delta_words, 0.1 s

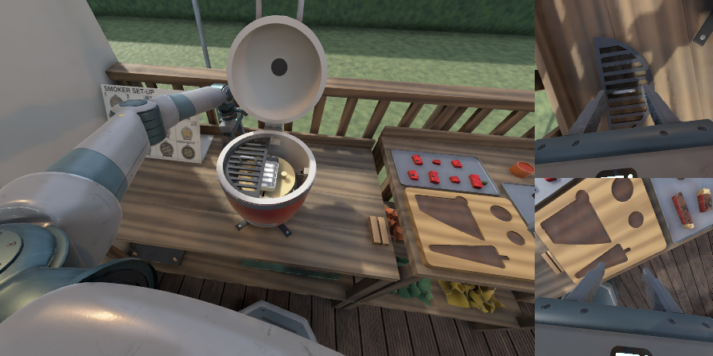R 657 465 188, 0 100 0, 72 0 -70, 73. L -117 678 701, 20 98 -6, -26 0 -96, 70. Base. Head 20 52. Camera 722, 0 79 61, 100 0 0

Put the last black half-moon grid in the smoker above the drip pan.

R right 0 L right 5 down 18 near 1 tipaway 0 B500500500 E499500
